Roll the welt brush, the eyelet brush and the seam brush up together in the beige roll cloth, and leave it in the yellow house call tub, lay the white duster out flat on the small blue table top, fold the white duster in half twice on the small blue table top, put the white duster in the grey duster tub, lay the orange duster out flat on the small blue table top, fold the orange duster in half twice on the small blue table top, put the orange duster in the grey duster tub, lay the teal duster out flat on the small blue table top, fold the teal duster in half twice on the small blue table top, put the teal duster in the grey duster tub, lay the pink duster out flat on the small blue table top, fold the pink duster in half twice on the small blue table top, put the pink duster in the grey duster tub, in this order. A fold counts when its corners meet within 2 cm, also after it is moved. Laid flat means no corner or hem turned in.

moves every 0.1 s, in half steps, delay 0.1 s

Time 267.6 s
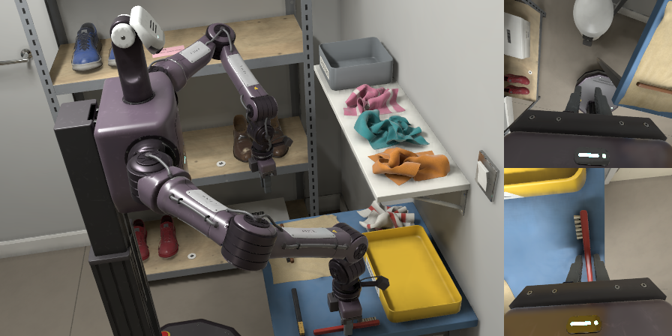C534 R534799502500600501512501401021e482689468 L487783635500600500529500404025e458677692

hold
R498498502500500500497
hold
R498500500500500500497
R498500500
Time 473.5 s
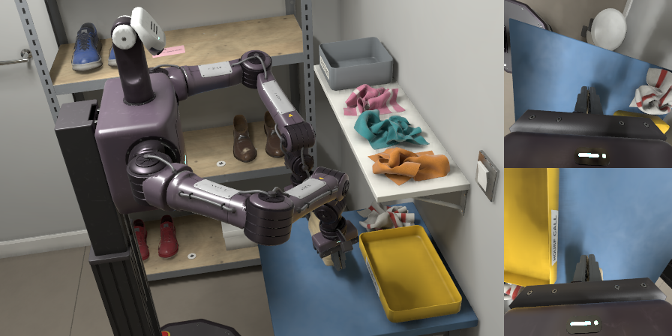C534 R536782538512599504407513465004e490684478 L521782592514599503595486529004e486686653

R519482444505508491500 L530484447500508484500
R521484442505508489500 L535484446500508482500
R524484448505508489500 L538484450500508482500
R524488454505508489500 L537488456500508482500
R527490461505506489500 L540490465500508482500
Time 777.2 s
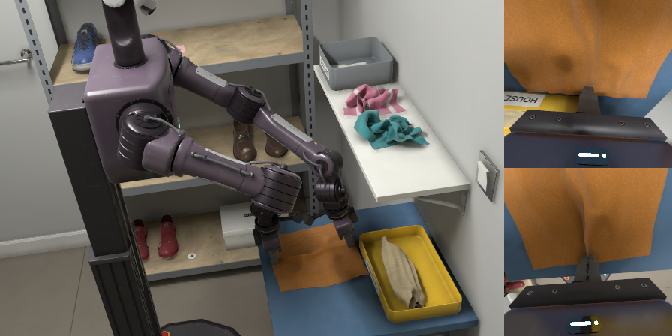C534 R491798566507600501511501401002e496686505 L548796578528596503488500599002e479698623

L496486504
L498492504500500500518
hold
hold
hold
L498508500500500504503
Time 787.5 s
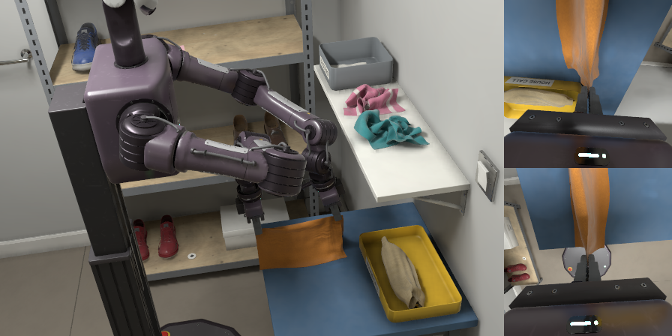C534 R480771574507600501512500401002e501673513 L538771583527596504488499599003e481693644

R483468558e507460573 L486466553500500504500
R484474565e503462575 L485472559500500504500
R486480567e497464578 L487478563e496470554
R488488569e491480573 L488488565500500502500e495462558
R488496571 L490496567e489470555
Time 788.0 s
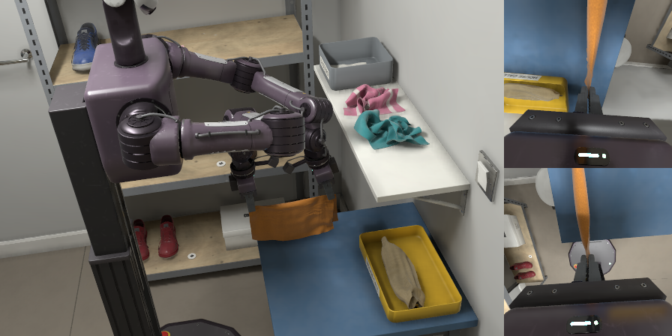C534 R477764591507600500512499401002e501664534 L535764599524597503489500599003e479686659

R489504575 L489504573e480484554
R489506579 L489506579
R489506577 L487506577
R490508571 L490506569
R492506553 L494504552
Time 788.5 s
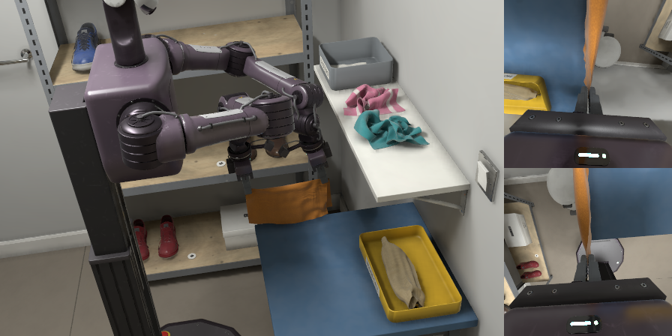C534 R474766613507600500512499401002e495667553 L532765620524597503489500599003e470684675

R494504532e485514524 L494504532
R497500512e493514509 L496502514
hold
hold
R498500498
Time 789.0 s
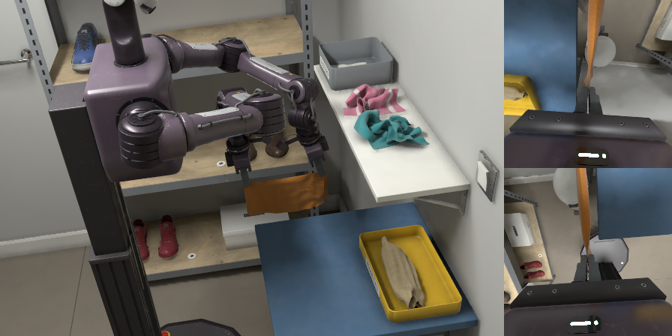C534 R473766619507600501512500401002e493669556 L532766627524597503489500599003e468684678

hold
hold
L498498496
hold
hold
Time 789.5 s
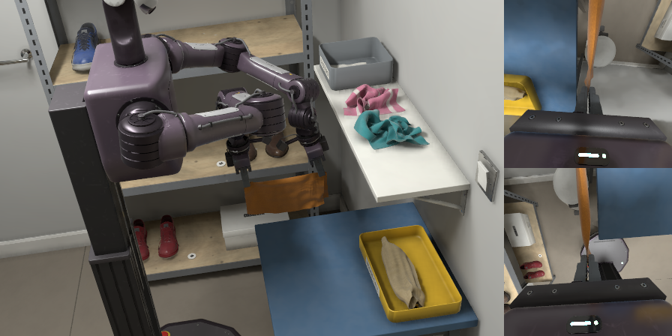C534 R473767620507600501512500401002e492669556 L532766626524597503489500599003e468684678

hold
hold
hold
hold
hold
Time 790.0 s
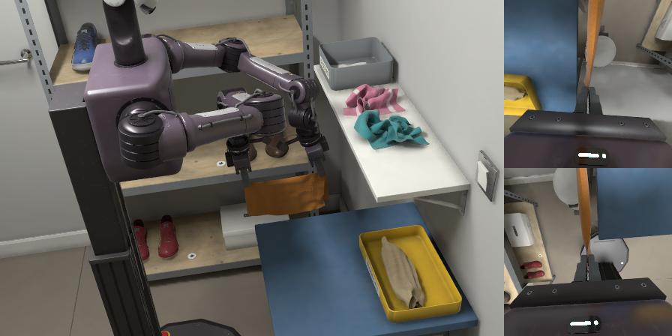C534 R473767620507600501512500401002e492669556 L532766626524597503489500599003e468684678

hold
hold
hold
hold
hold
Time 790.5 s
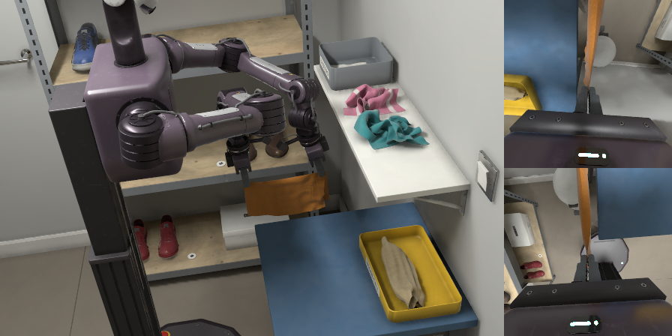C534 R473767620507600501512500401002e492669556 L532766626524597503489500599003e468684678

hold
hold
hold
R498512496502500500500 L498512496502500500500
R500530496506500501500 L496530496
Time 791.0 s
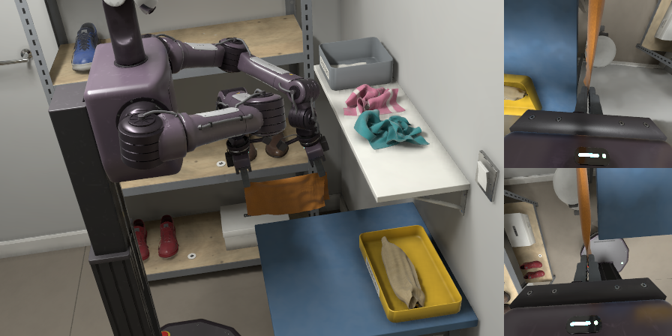C534 R473767620507600501512500401002e493670556 L532766626524597503488500599003e468684678

R500548496512500499500 L496548496504498500500
R500560496514500500500 L498560498508498499500
R499562494516498502500 L499562494508498499500
R499558492518498502500 L499556492508498499500
R500550486520498502500 L498550486512498501500e521518458
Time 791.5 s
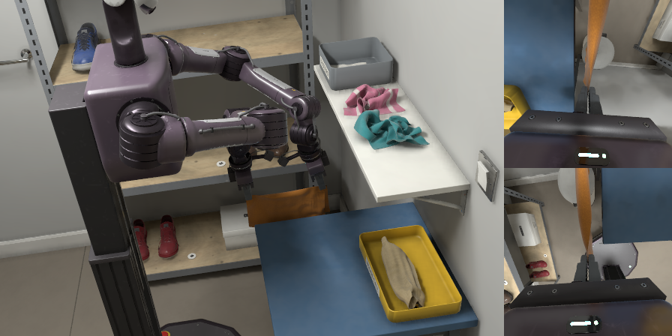C534 R474782619506599512513511401002e494679548 L532781626523597509487494599003e469691671

R501542478520498502500 L499542478512498501500e526516449
R502530470516500502500 L504528470508498499500
R502518466510500501500 L500518468504498500500
R500512464506500501500 L500512464
R503510460 L503508460
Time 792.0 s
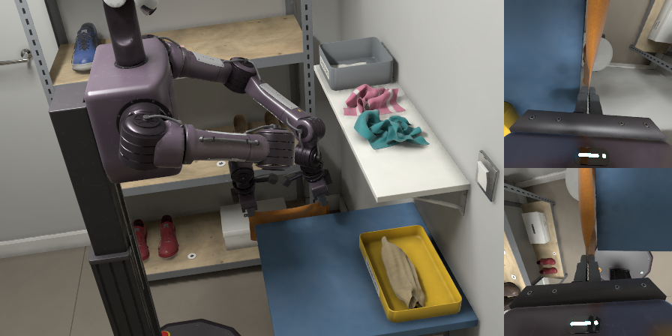C534 R475791612504597525513524404002e497683535 L533791619522596516485487598003e474695660

R503506458502500500500e510488467 L503504456
R503504456 L503504456
R503504456 L501504454
R503504454 L501504454
R503504456e503502454 L503502456
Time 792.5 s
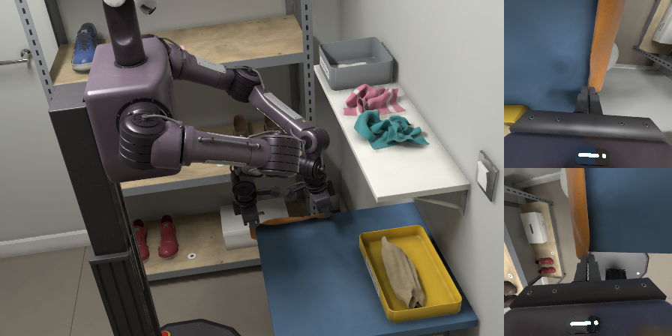C534 R476793600504596526513526404002e499681526 L534793607522596516485487598003e477697649

R503504456e498512445 L503502458
R503502458e498508447 L503502458
R503502458e496508449 L503500458
R505504460e492512447 L501500460
R502504462e492508451 L501502460
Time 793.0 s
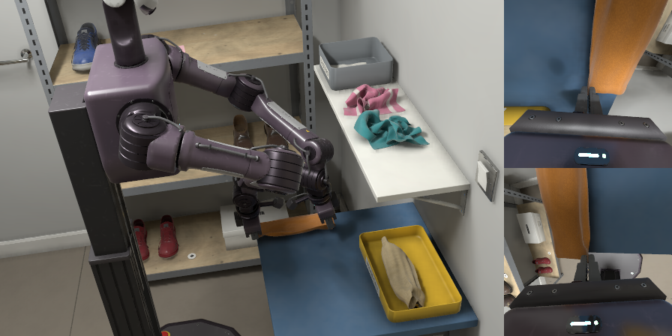C534 R477794588504596526513526404002e498683511 L536794595522596516485487598003e478698638

R503502460e490506450 L503504460
R503504458e486508446 L503504460496502500500
R503506458e486506450 L503502458494502499500
R503504460e486502452 L503502458492502497500
R502504462e483504454 L500502462492502497500
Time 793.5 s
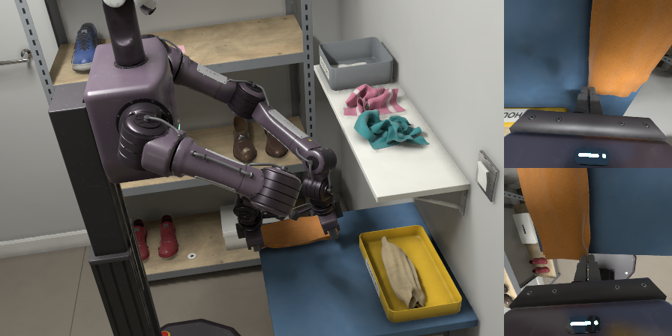C534 R479796577504596526513526404002e495685498 L537795583523597513486490598003e478698629

R502504468e484504462 L500504470492502499500
R501502478 L499502478
R501500488 L500500486496500500500
R499500494
L498498502
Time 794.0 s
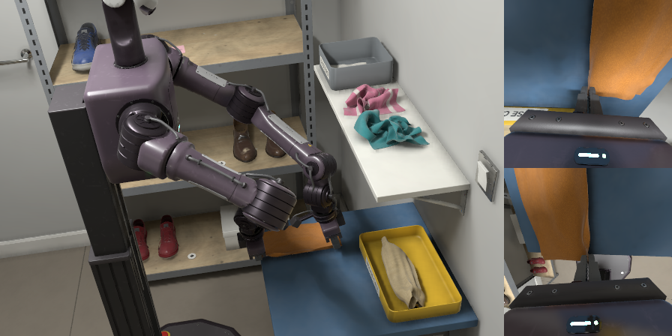C534 R479797570504596526513526404002e492685491 L538796576523597508487495599003e478699625

hold
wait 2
R500498502
L498498504
hold
hold
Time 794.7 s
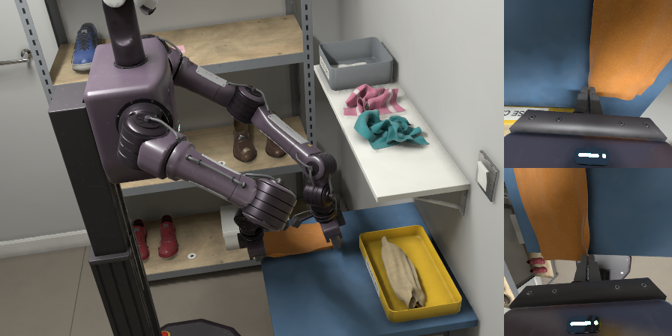C534 R479796570504596526513526404002e492685491 L538796577523597508487495599003e478699626

hold
R498500500500500500510 L498500502500500500505
R498500500500500500508 L498500502500500500508
L496498500
R496500498500498500506 L496498498500500500513
R496500496
